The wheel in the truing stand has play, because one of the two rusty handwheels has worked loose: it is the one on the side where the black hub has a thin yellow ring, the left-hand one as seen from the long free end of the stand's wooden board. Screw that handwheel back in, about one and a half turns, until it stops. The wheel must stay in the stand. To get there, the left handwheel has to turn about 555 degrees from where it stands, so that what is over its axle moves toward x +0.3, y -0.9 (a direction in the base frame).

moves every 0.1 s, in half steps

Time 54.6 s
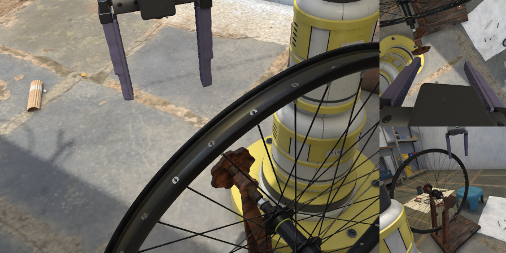C541 R487564348500600500402500482080e509436373

R500500500500500500460
R509508505496508502460
R524522515490522505460
R531530522485530505467
R531530522484530507500
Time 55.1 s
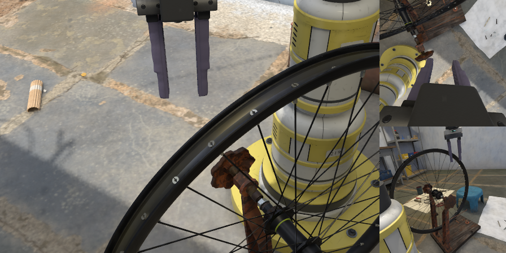C541 R492569352496600492400496499030e510437373

R526528518487528506500
R520524517490524505500
R519520514490520505500
R521522515491520504500
R523528516491522504500
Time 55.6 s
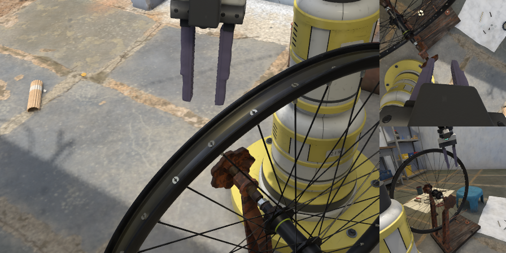C541 R498576356488598484403492522030e519444383

R523530519490524505500
R522528521490524505500
R521528523490524505500e538534533
R523530519487524506500e521526508
R527536517485528505500e511528490
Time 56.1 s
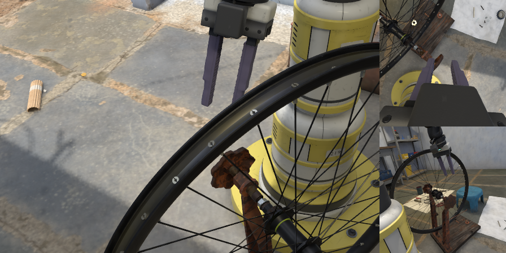C541 R504584361478595477411490544030e530453391

R528538519485532505500e509532482
R523538519484532507500e511538478
R522540521484532507500e514544478
R524540522484530507500e519548477
R522540521486530508500e523552474
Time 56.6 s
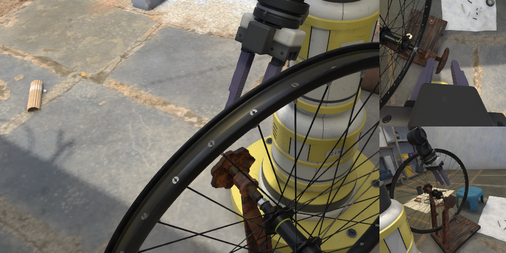C541 R511595366464589472429493570030e533464386

R521540520486532508500e526556473
R519540519484532507500e531558472
R521542520484530507500e535562474
R517536518487526506500e535556477
R510520511493516503500
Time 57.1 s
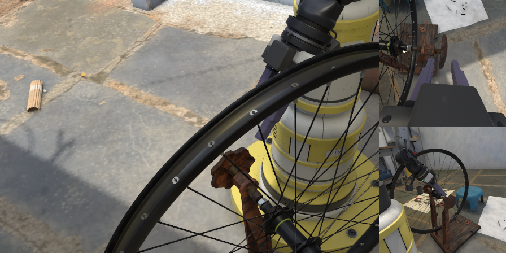C541 R516605371451583473450500587030e542480378

hold
hold
R497518498500498500500e491520495
R493540496e487542490
R493556496e490556494
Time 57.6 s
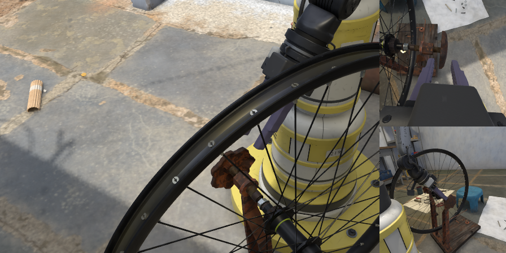C541 R515611371451583472451500587030e541486377

R493562496
R497558498
R497544498
R498524499
hold
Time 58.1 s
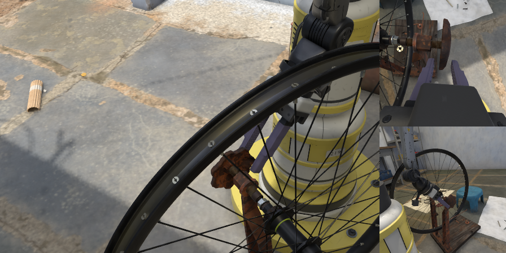C541 R514623370451583472451500587030e541498377

R500500500
hold
R500500500500500500479
hold
hold
hold
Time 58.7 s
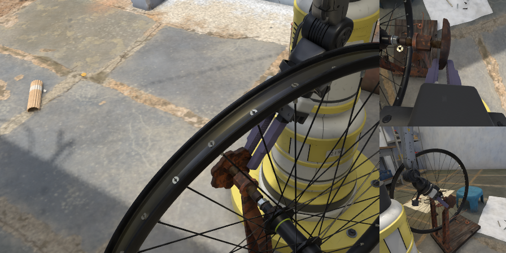C541 R514623370451583473451500587013e540499377

R501498498501498498500
R499486497507498485496
R498472496514500473504
R490466494517500468500
R483468490517500468500
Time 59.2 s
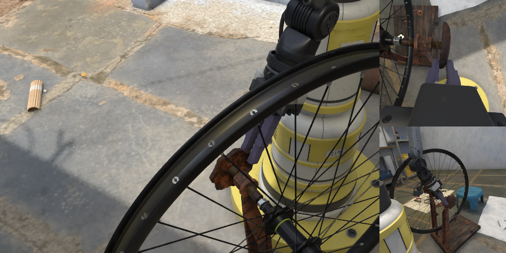C541 R514618370467593482451500587012e532487377

R477472488516500470500
R473478486518500471500
R472484485516500474500
R472490485514500478500
R473496486513500480500
